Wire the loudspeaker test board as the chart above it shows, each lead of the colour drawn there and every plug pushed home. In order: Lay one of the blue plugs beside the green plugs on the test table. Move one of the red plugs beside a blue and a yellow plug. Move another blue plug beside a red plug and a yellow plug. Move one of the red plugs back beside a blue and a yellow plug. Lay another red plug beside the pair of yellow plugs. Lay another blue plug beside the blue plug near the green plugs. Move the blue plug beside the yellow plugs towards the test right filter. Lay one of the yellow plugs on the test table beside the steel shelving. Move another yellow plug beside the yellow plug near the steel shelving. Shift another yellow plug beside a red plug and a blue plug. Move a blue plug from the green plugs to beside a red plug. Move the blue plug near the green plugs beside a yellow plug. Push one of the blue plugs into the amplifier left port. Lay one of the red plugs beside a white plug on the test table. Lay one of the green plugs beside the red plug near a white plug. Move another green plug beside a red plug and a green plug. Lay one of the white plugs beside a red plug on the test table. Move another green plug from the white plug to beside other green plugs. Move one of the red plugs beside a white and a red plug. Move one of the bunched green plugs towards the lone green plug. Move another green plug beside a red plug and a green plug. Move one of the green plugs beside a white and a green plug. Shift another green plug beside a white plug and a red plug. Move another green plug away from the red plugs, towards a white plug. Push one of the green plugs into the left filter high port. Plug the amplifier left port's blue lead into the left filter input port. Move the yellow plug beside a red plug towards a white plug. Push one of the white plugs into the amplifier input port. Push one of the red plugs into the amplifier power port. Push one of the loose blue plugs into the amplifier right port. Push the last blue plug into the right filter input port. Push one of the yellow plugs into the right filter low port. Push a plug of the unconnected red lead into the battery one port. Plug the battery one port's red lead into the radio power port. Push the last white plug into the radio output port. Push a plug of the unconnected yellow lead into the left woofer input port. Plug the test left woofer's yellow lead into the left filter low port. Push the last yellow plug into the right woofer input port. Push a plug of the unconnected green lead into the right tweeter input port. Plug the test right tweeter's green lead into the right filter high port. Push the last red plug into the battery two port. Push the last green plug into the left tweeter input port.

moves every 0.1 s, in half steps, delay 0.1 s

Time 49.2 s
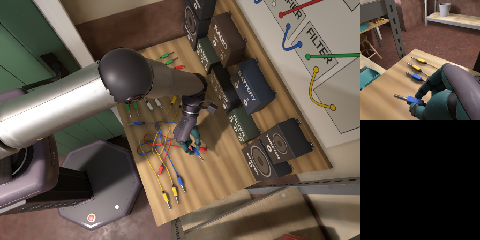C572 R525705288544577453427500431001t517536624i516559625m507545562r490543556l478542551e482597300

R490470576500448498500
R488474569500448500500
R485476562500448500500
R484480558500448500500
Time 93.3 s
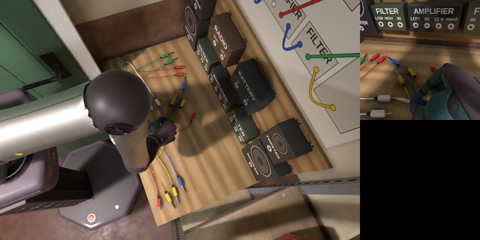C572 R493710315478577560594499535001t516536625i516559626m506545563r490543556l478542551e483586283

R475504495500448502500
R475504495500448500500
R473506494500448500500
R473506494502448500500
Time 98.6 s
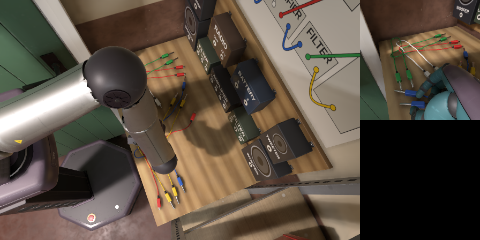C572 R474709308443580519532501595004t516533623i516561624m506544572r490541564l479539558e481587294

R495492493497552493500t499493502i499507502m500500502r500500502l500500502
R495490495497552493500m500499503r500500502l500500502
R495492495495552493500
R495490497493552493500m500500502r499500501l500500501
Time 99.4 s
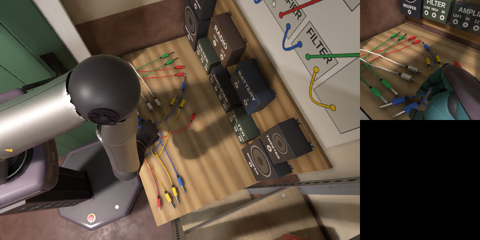C572 R474707308467585541578500562011t515528625i515566626m506543574r490540566l479539559e480579285

R495492497493552494500
R494492499493552496500e494498521
R494492499493552496500e494500529
R494492499492552498500
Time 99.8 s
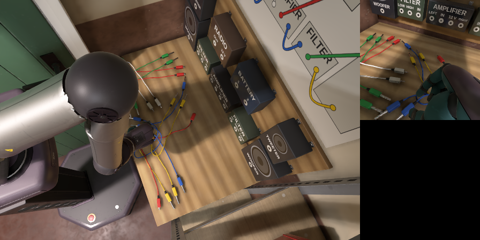C572 R474705308481587545593500538012t515528625i515566626m506543574r490540566l479539559e479578285

R494492499492552498500
R494492499492552498500
R494492499492552498500
R494492499490552498500
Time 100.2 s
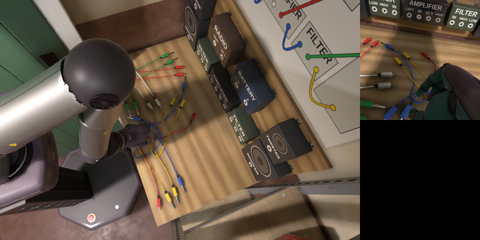C572 R474704308495589544599501511012t515528625i515566626m506543574r490540566l479539559e478578290

R494492499490554500500
R494492499492554500500
R496492499492554500500
R496492499491552502500
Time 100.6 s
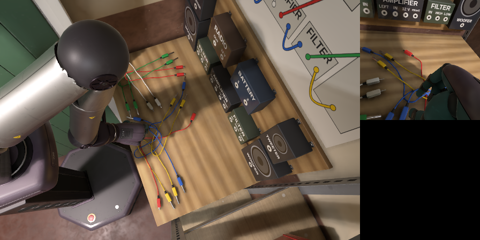C572 R474703308507591540598500482012t515528625i515566626m506543574r490540566l479539559e475577297

R496492499491552502500
R496492501491552504500
R496492501493554505500
R496492501493554505500
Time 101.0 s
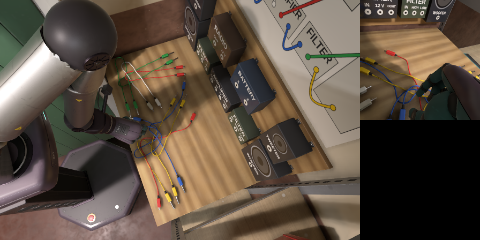C572 R474702308516593533590500456012t515528625i515566626m506543574r490540566l479539559e471574304

R496492501493554505500
R498490502493552505500
R498492502493552505500
R498492502495552505500
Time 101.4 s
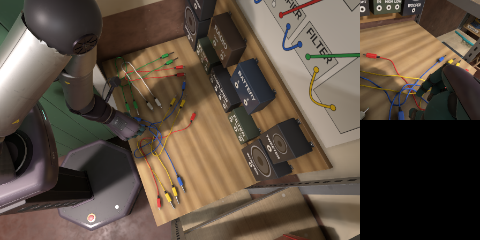C572 R474701308522595524573500432012t515528625i515566626m506543574r490540566l479539559e466570308

R498494502494552507500
R497494504494552507500
R501496504496554509500
R501500504496554509500
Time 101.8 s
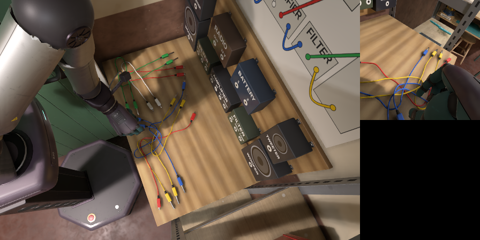C572 R474700309524596514552500414012t515528625i515566626m506543574r490540566l479539559e463568309

R502502502498554510500
R500504502498552508500
R500504500498552508500
R500506500498552508500
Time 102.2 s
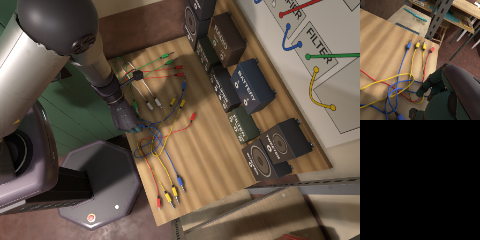C572 R475701309523597506525500403012t515528625i515566626m506543574r490540566l479539559e465568307

R500510500498550508500
R502516500500548508500
R502524500501540506500
R502532498501532506500
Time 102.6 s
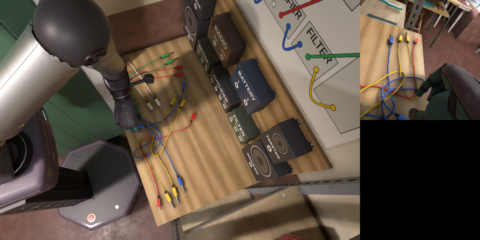C572 R475702309520598499498500400012t515528625i515566626m506543574r490540566l479539559e469571304

R500536498499522504500
R500532498
R500522498
hold
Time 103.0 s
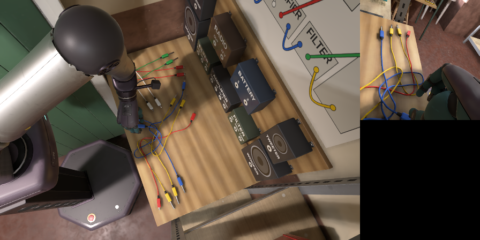C572 R475708309517598497486499401012t515528625i515566626m506543574r490540566l479539559e472577304

hold
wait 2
R503498495500504498500
R508498489498508498500
R517498479495516493500
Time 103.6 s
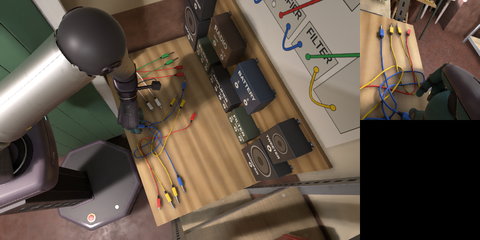C572 R475709309517598497486499401012t515528625i515566626m506543574r490540566l479539559e473579304

R527498469492524490500
R535498460488534487500
R544496454485540485500
R547496450483542482500
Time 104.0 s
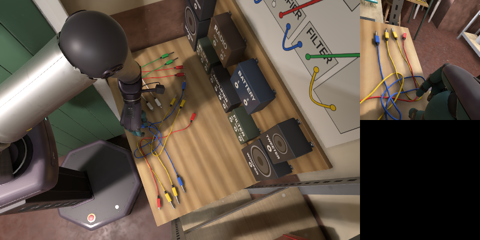C572 R479709305521597491475497403012t515528625i515566626m506543574r490540566l479539559e474580303

R549496449484544480500
R549498449484544480500
R550498447486544481500
R552498447486544481500
